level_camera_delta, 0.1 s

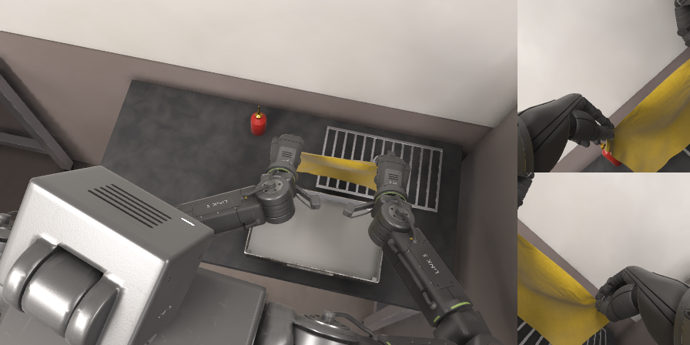R 281 1013 427, 10 90 43, 20 -44 88, 0, tips 14 38 102, 19 49 105, 4 51 104, -10 45 103, -23 47 92. L 90 1012 469, 9 90 43, -20 44 -88, 0, tips 14 -34 106, 20 -43 106, 2 -38 105, -10 -38 102, -23 -40 92. Base. Camera 1199, 1 92 38, 100 -1 0

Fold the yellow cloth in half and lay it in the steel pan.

R498500500500500500500t500509496i499490496m500498499r500500500l500500500 L498500501500500500500t501476490i496514494m502505497r500500500l499499500 B500500500
